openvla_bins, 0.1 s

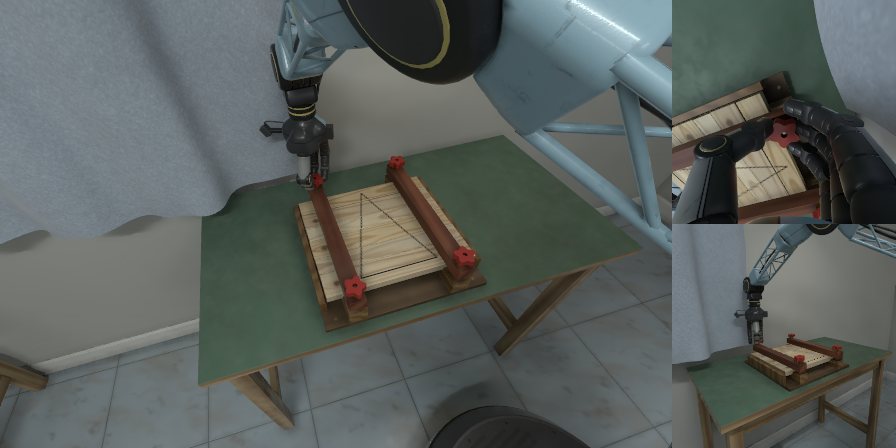R -64 -119 785, 5 67 74, 14 -74 66, 25, tips 0 -24 174, 30 7 174, 0 24 178, -30 14 176. Base. Camera 1385, -5 -67 -74

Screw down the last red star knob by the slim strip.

129 127 129 130 151 153 17 128 128 128 128 128 128 128 128 128 128 128 128 128 128 128
